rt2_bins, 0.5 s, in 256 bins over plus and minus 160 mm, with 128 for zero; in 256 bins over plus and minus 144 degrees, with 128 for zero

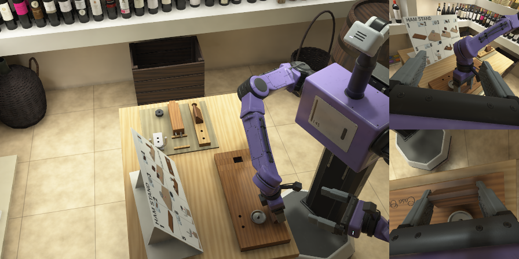R 452 94 76, -28 13 -95, 40 92 1, 75. L 488 250 342, 39 -90 -19, -92 -40 1, 94. Camera 1109 550 1311, -38 -56 -73, -82 57 -1

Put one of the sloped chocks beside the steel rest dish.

0 128 128 121 128 128 128 77 128 128 128 128 128 128 0
